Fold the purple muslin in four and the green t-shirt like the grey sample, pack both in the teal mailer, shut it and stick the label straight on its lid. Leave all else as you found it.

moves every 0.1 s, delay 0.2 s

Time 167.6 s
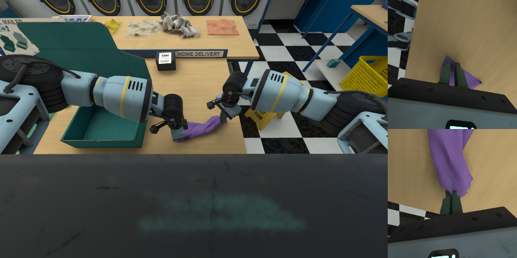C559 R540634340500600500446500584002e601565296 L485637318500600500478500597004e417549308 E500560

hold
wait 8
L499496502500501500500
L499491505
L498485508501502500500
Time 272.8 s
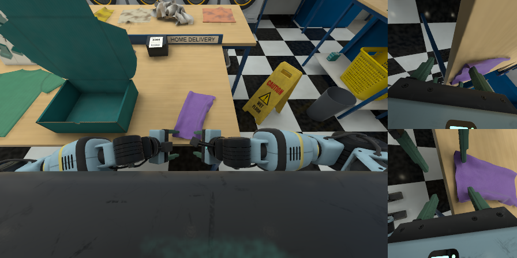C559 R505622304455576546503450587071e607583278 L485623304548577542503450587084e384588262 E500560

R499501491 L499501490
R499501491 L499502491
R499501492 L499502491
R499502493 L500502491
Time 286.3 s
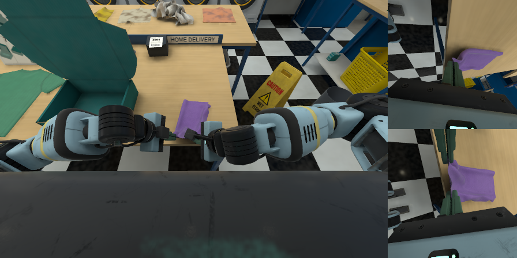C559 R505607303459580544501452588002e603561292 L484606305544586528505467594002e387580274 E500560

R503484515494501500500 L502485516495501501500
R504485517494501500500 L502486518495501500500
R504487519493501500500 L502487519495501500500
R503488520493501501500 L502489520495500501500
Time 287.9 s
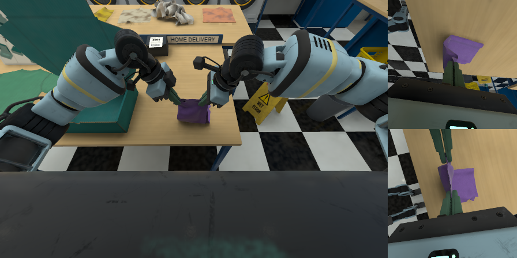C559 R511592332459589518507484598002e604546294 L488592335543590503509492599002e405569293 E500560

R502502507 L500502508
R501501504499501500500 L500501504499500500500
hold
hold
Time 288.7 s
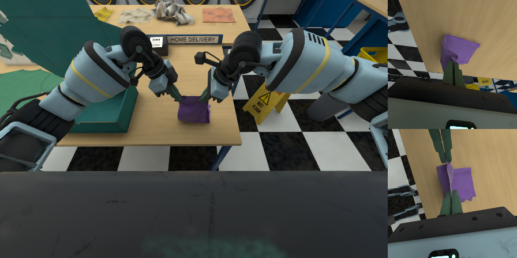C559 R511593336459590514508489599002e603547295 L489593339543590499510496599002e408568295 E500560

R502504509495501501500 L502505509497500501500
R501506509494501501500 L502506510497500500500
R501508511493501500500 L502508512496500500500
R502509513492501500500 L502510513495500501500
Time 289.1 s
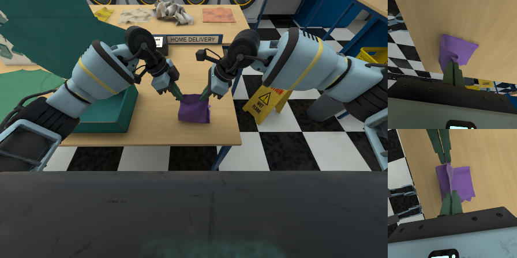C559 R512595339458590508509495599002e601548296 L490595342542591496510500599002e411568296 E500560

R502511514492501500500 L503511513495501501500
R503515514493501500500 L503514513495501501500
R502517514494500501500 L502516513495500501500
R502518513494500501500 L502518513495499500500
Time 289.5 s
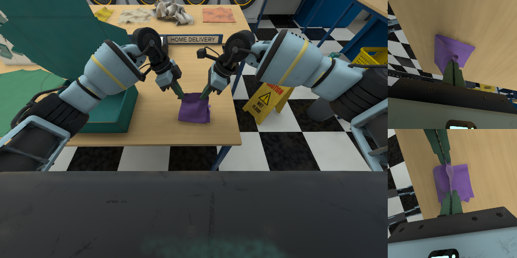C559 R513599345458591498510507599002e596550297 L491599347541590488511508599002e417567298 E500560

R502519512495500500500 L502518512495500500500
R502519510496500500500 L502518510496500501500
R502517508496500500500 L502516508496500501500
R501514506496500500500 L501514506496500501500
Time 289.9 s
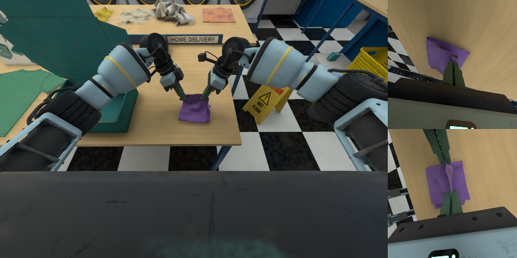C559 R514608350457590490510516598002e590555299 L492607353541589481511516598002e425567300 E500560

R501512505497500500500 L501513504497500500500
R500511503498500500500 L501511503498500500500
R501509502498501500500 L500510502498500501500
R501508502498500500500 L501507502498500501500
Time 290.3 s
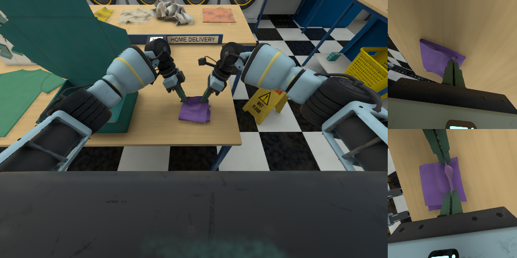C559 R515614353456589485510521597002e584558300 L492614355540588476511521597002e433566301 E500560

R500506501498500500500 L500506501
R500504501 L500504501499499500500
hold
R500500500
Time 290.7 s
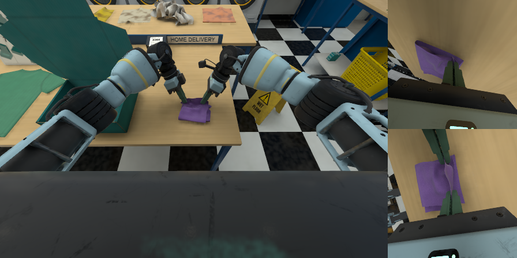C559 R515617353456588483510524597002e582559300 L493616356539588474511523597002e436566302 E500560

hold
hold
R500500502500500501514 L500500502500500500514
R500500504 L500500504
R500499507502500500500 L500499506502501500500
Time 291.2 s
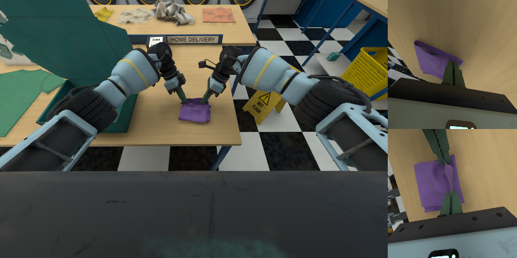C559 R515617354456588483510524597002e582560300 L493617356540588474510524597007e436566302 E500560

R500498509504500499500 L500499507504501500500
R500498510504500500500 L500498509505500500500
R500498510504500500500 L500498510505500500500
R501498511505500500500 L501497511504500500500
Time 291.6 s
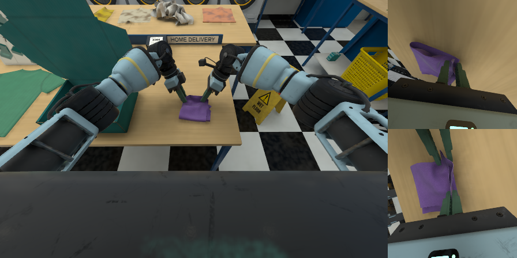C559 R515616357456589487510520598009e580559301 L493616359540589478511519598016e438564302 E500560

R501497512505500500500 L501497510504500500500
R501495511506500500500 L500495509506500500500
R502491509507500500500 L497492508507500500503
R505487506507500500500 L494487506507500499500
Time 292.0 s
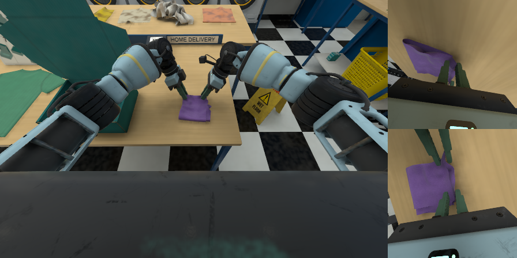C559 R515615362456590493510512599016e579558301 L493614364540591485511512599016e438563303 E500560

R509482503506500500506 L492481503507500499503
R512475496506500500500 L488475497506499500500
R516468489505501500510 L484469491505500500504
R520465481504500500500e539480490 L480465483504500500500
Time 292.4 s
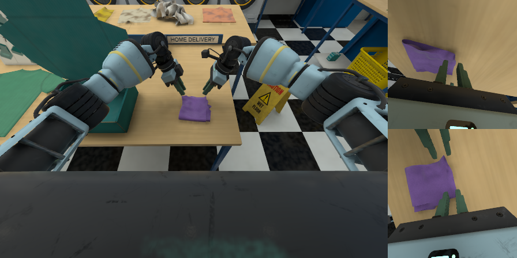C559 R518609364456590501510504599022e584555300 L490608365540591493511503599022e432563302 E500560

R522466474504500500504e541481486 L477465477504500499504
R523468469504500500500 L476468471504500499500
R522471466504500500500 L477471467504500500500
R520477466503499500500 L479478466503500500500
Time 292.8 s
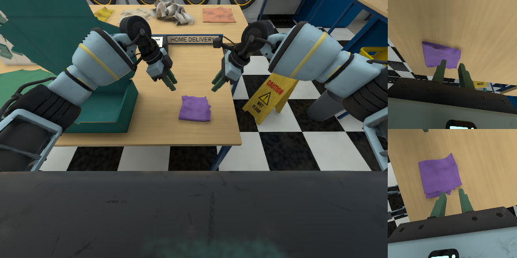C559 R526594355457590509511496599030e601548296 L481594357541591500510495599030e415562300 E500560

R517481469502499500500 L482483468
R510491481 L489491480500501500500
R503498493 L496497493
hold
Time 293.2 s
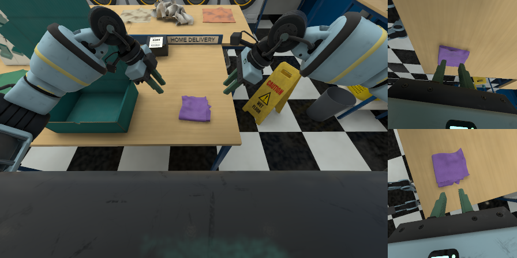C559 R534584341457589513510490599030e617544286 L472584343540591505510490599030e397561292 E500560

hold
hold
hold
R504496495500500498500 L497496495500499501500
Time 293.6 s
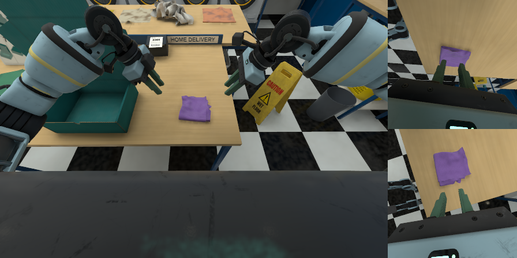C559 R534585340457589512510491599030e617544286 L472584343540591504511491599030e397561292 E500560

R509493489501500496500 L492492490501499502500
R514489484502500495500 L488489484502498504500
R517486479502499494500 L485487479502498505500
R520483475502499493500 L482483476502498506500
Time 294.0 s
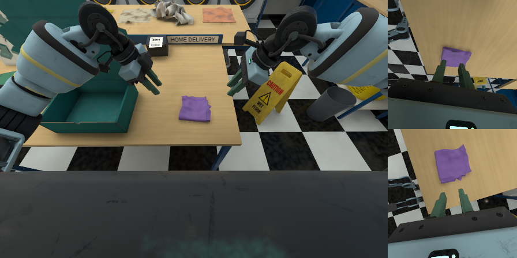C559 R537583337460591513510490599030e618542284 L470582340538592505510490599030e395560291 E500560

R523481472501499492500 L479481473503497506500
R525480470501499491500 L479480470503497507500
R525480470502499491500e515483482 L479480470502497507500
R522483473502499492500 L481482474502497506500
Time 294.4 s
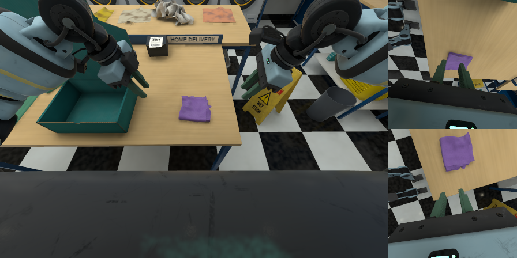C559 R546575326470594515507486599030e625537278 L462575329530595511506486599030e388556287 E500560

R518486478501500493500 L484486479502498505500e485481489
R515488483500500494500 L487489484501498505500e487481491
R511491487500499496500 L490491487501498504500
R506496493500499498500 L495495493
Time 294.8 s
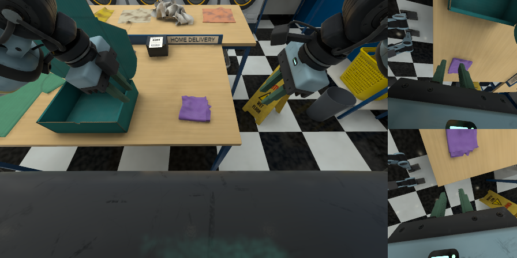C559 R554568315481596518505483598030e631532271 L454568319521596516504483598030e380549282 E500560

R502498498500500499500
R500500500
hold
hold
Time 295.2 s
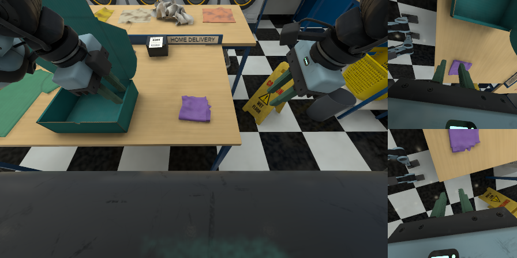C559 R557566312483597518504483598030e632530269 L452566316518597517503482598030e378546280 E500560

hold
B500502500
B500504500
B500505500
B500507500
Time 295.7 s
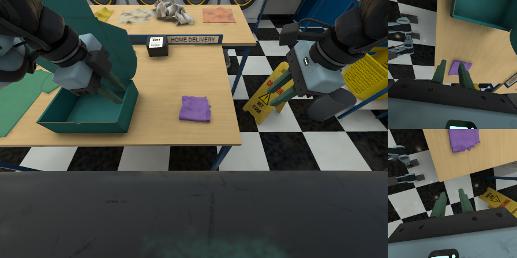C559 R557566312483597518504483598030e632530269 L452566316518597517503482598030e378546280 E500560

B500508500
B500509500
B500511500
B500513500
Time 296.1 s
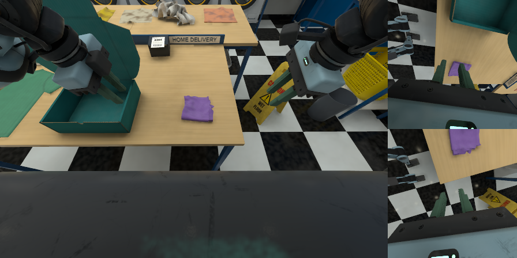C559 R557566312483597518504483598030e633530269 L452566316518597517503482598030e379546280 E500560

B500514500
B500515500
B500516500
B500517500
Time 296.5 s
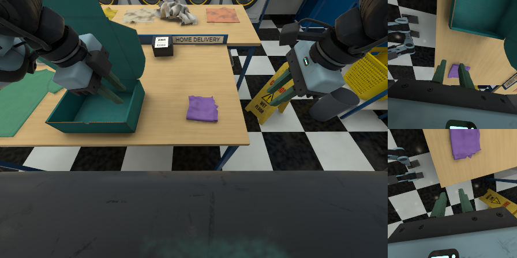C559 R557566312483597518504483598030e633530269 L452566316518597517503482598030e379546280 E500560

B500519500
B500521500
B500522500
B500523500
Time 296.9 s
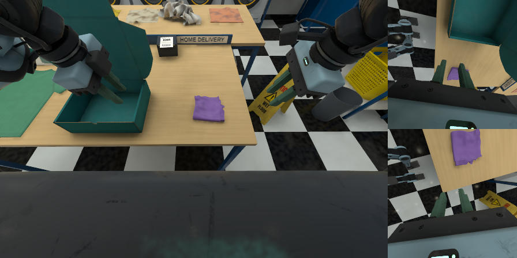C559 R557566312483597518504483598030e632530269 L452566316518597517503482598030e378546280 E500560

B500524500
B500525500
B500527500
B500528500
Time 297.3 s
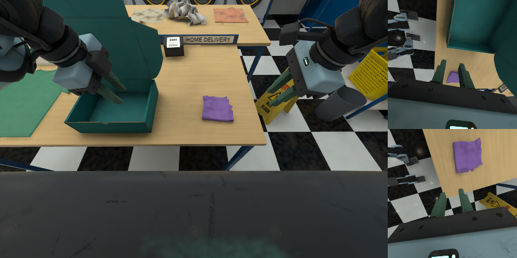C559 R557566312483597518504483598030e633530269 L452566316518597517503482598030e379546280 E500560

B500529500
B500529500
B500531499
B500532499
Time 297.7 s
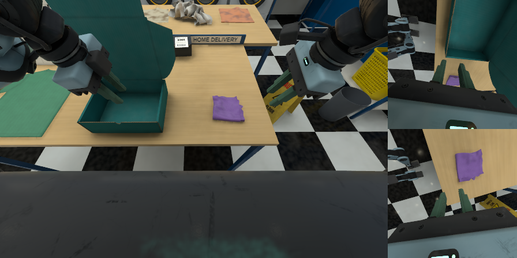C559 R557566312483597518504483598030e634530269 L452566316518597517503482598030e380546280 E500560

B500533500
B500533501
B500534500
B500535500
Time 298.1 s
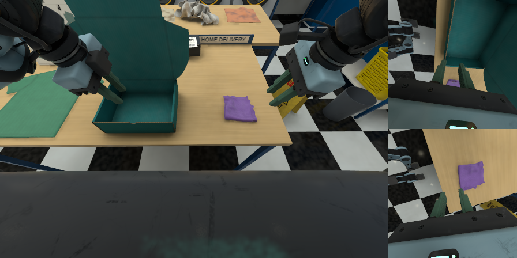C559 R557566312483597518504483598030e634530269 L452566316518597517503482598030e380546280 E500560

B500536500
B500537500
B500538499
B500538500
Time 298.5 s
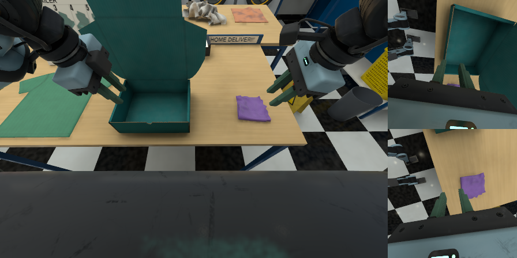C559 R557566312483597518504483598030e634530269 L452566316518597517503482598030e380546280 E500560

B500538500
B500539500
B500539500
B500540500
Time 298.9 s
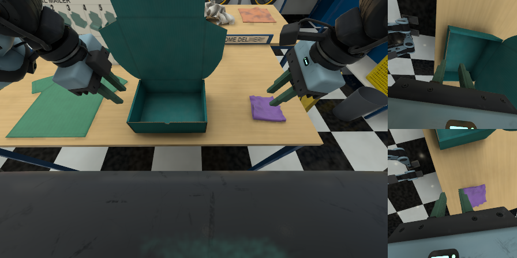C559 R557566312483597518504483598030e634530269 L452566316518597517503482598030e380546280 E500560

B500540500
B500541500
B500541500
B500541500
